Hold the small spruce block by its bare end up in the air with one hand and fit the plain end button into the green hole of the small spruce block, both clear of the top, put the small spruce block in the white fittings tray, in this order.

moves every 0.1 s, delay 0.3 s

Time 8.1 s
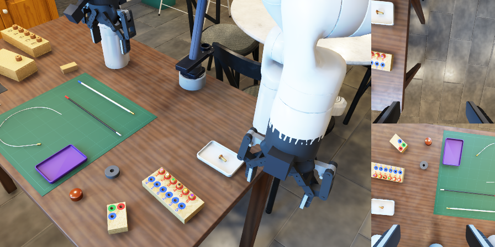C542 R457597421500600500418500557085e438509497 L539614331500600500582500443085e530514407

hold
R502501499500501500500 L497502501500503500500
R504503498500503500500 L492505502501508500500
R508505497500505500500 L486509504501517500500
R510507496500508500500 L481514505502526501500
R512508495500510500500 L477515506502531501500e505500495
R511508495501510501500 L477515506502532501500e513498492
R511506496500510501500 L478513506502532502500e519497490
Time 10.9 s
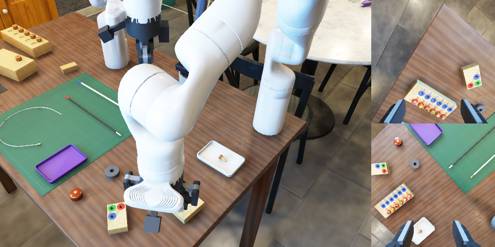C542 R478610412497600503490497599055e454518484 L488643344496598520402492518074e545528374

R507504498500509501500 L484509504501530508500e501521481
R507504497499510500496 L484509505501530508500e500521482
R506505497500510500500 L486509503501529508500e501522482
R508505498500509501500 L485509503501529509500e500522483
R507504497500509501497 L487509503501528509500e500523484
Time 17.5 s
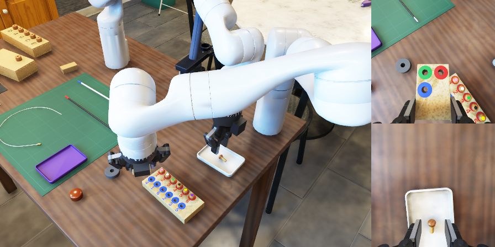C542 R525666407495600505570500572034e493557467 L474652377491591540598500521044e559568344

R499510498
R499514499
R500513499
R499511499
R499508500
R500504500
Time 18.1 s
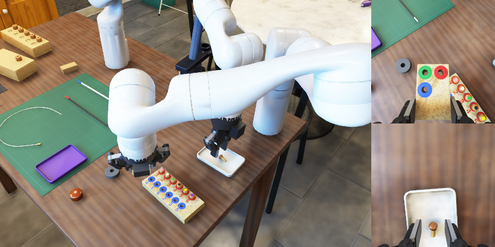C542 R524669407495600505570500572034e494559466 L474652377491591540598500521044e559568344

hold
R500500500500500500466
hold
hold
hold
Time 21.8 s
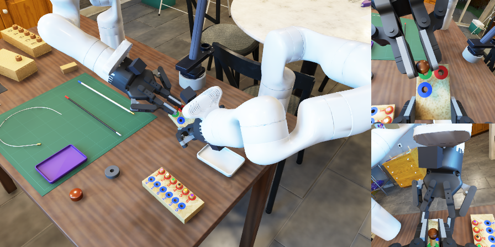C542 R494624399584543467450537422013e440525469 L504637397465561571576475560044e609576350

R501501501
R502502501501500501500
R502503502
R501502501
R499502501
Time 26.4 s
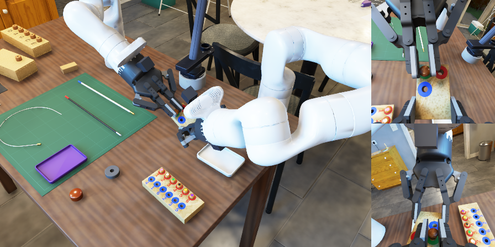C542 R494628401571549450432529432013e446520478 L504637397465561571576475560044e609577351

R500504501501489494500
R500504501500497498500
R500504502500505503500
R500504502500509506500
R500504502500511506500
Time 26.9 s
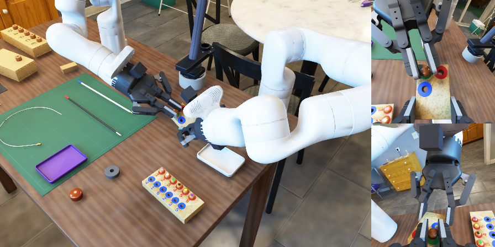C542 R494629402584538462449535421013e439528466 L504637398465562570576475560044e609576351

R500504502500510506500
R500505502500507505500
R500505502501500501500
R500505502502494497500
R500505502502490495500
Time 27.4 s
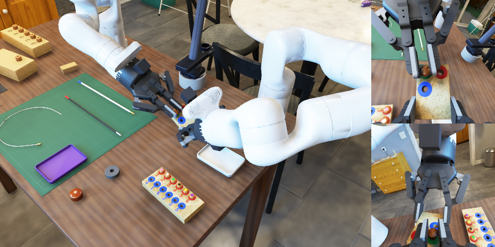C542 R494629402574543449435529430013e444522473 L504637398466561571577474559044e608577350

R500505502501489495500
R500503501501492497500
R500501500
R500499499
R500498499
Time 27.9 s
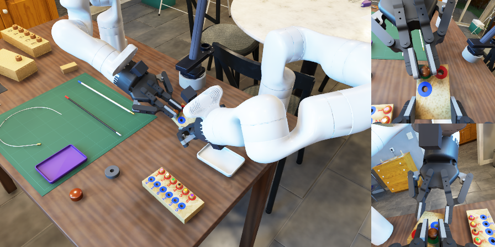C542 R494629402581540458444533424013e440526468 L504637398465562570576475560044e609576351

R501498499
R501499499
hold
hold
R500501501499502500500
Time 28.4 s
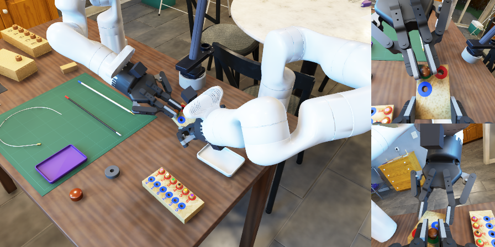C542 R494629402583540460447534423013e439527467 L504637397465561571576475559044e609577350

R500503502499505501500
R500504502499508503500e513493510
R500503502500510505500
R500503501500512507500
R500503502500511506500
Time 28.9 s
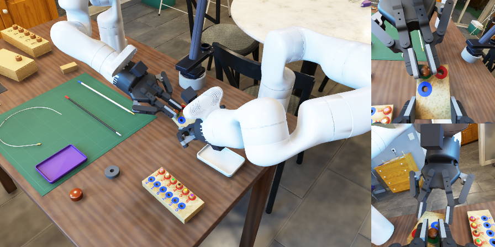C542 R494629402580540455442532425013e440526468 L504637398466561571576474559044e609577350

R500503502501503502500
R500504501501495498500
R500504501501490496500 L500499498500499500500
R500505502501489495500
R500505501501489495500
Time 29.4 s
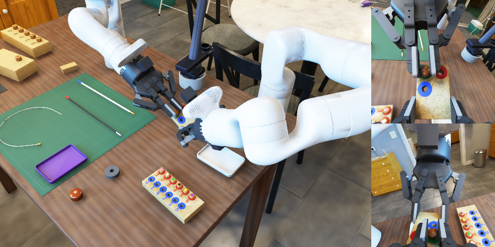C542 R494629402571544445431527433013e447521476 L504637398465561571576474559044e608577350

R500504502501492496500
R500504502501499500500 L500498499
R500504502501506504500
R500503502501510506500
R500503502501511506500
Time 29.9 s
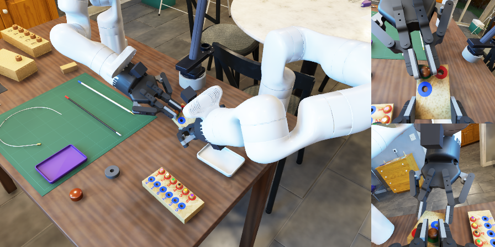C542 R494630402582538457445532423013e440527467 L504637398466562570576474560044e609576351

R500502502500507504500
R500500501
R500498499
R500497498
L500500500
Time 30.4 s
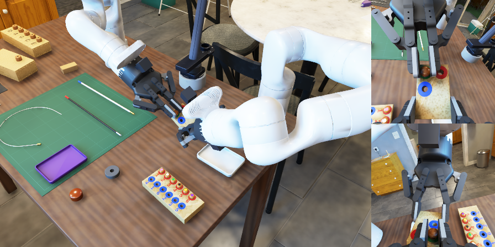C542 R494629403571544445431527432013e445522475 L504637398466562571576474559044e608576350

hold
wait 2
R500501501500499499500
R500503502500496498500
R500504501500492496500
R500504501501489494500
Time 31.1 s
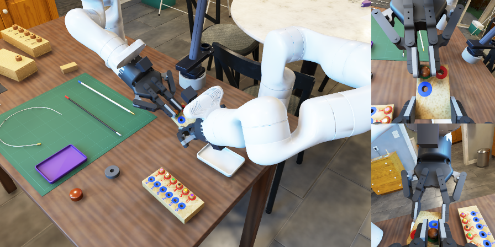C542 R494629402572544446432528432013e445521476 L504637397465561571576474560044e609577351

R500503501501488494500
R500503501501489495500
R500504501500496498500
R500504502500504502500
R500504502500510505500
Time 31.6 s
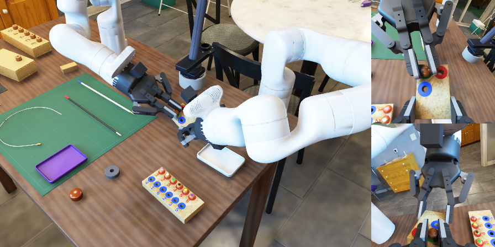C542 R494630402583538460447533422013e439527467 L504637398465562570576474560044e609576351

R500503502500512507500
R500503502501511506500
R500503502501508505500
R500502501501504503500
R500500500
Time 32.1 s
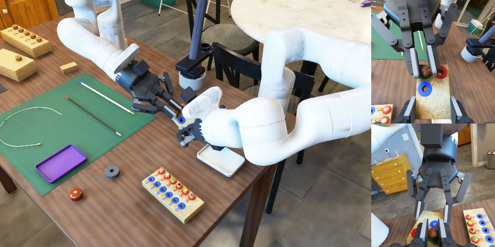C542 R494630403576541450437529428013e441525470 L504637398466561571576474559044e608576350

R500499499
R500497498500501501500
hold
hold
hold
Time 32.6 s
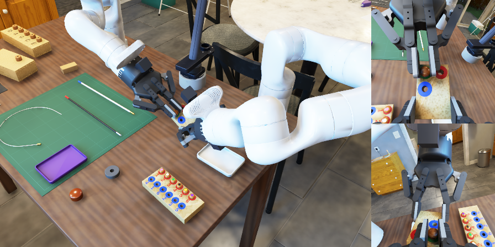C542 R494629402572544446432528432013e444521475 L504637398465561571576474560044e609576351

R500499500500500499519
R500500500
hold
R499500501
R495495503e501496505
R490490506
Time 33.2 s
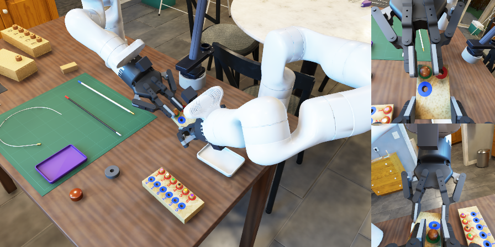C542 R494629402571544446432528433029e444521475 L504637398465561571576474560044e609577351

R484484510
R479479513
R477478513
R481482512
R489489507
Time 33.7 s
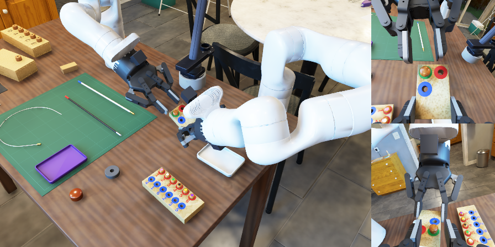C542 R490625405571544446432528433033e442518480 L504637398465561571576474560044e609576351

hold
hold
hold
hold
L506505500498499500500
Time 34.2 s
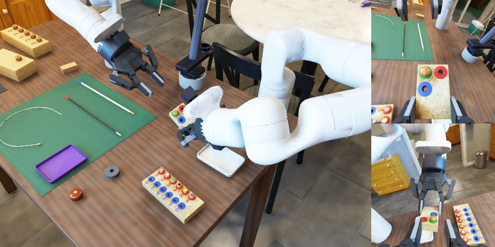C542 R482617410571544445431528433033e437512489 L504637398465561571576474560044e609576351

L513512502495498499500
L525520504491497499500
L536526505486495498500
L543530505482493497500e542472539
L543531505480493496500
L535531503481494496500
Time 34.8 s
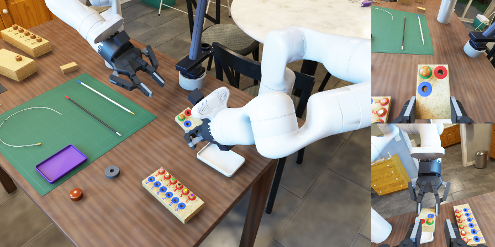C542 R482617409571544446432528433033e437512488 L510642399465567565574478563044e615573355

L524530502484495497500
L514524501489496498500
R500500500 L506515500494498499500
L502507500497499499500
L500502500
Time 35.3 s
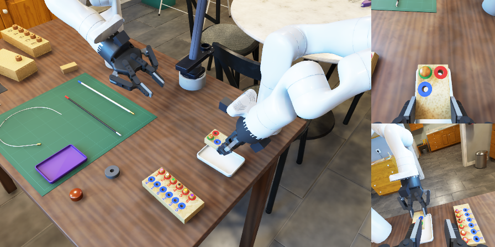C542 R482617409571544446432528433033e437512488 L529660401464586536566496575044e629558373

hold
hold
L499505500
L499510500500501500500
L499513500
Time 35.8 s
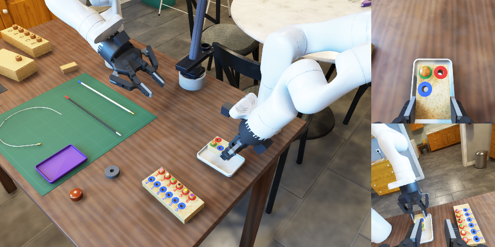C542 R482617410571544446432528433033e437512488 L531664401464588530564500577044e627554375

L499514500
L499512500
L500508500
L501506500
L501505500
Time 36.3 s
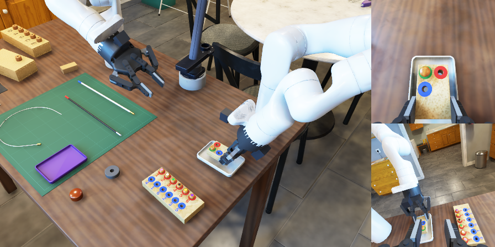C542 R482617410571544446432528433033e437512488 L530670401464588530564500576044e625557370

hold
hold
L500501500499500499510
L500501500500500499505
hold
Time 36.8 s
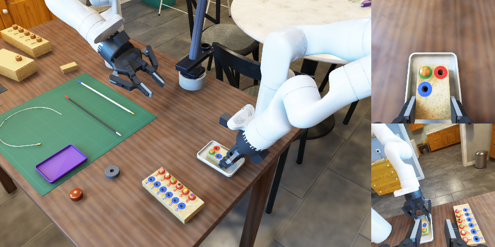C542 R482617409571544446432528433033e437512488 L530673401464588530564500576044e624558368

hold
hold
hold
hold
hold
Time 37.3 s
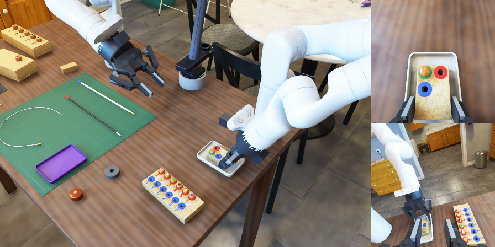C542 R482617409571544446432528433033e437512488 L530673401464588530564500576049e623558368

L500498500
L500493500
L500486499499500500506
L500475499
L500467500500500500513e516489522
L500464500501500500500e516490522
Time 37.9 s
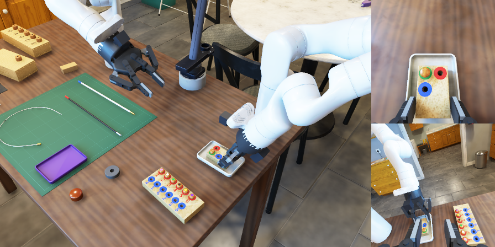C542 R482617409571544446432528433033e437512488 L530671401464589530565500576049e623557369

L500466501501500500504
L499475501
L499484500
L500492500
L500498500
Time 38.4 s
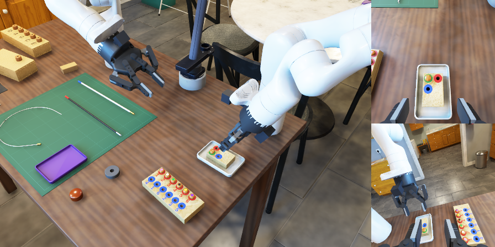C542 R482617409572544446432528433033e436512488 L530653401465589529564501577066e629549381

hold
hold
hold
hold
hold
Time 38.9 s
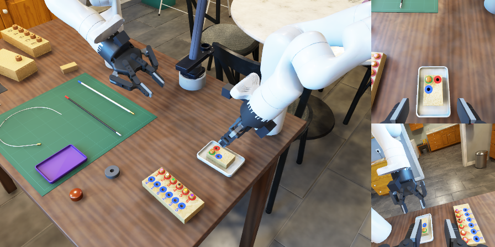C542 R482617410571544446432528433033e437512488 L530650401465589529564500577066e630547383

hold
hold
hold
hold
hold
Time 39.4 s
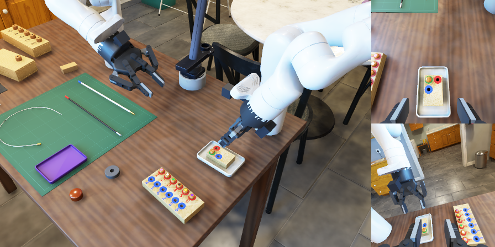C542 R482617409571544446432528433033e437512488 L530650401464589530564500577066e630548383

hold
hold
hold
hold
hold
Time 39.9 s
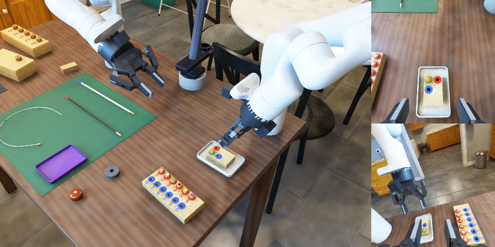C542 R482617409571544446432528433033e437512488 L530650401464589530564500577066e630548383

done
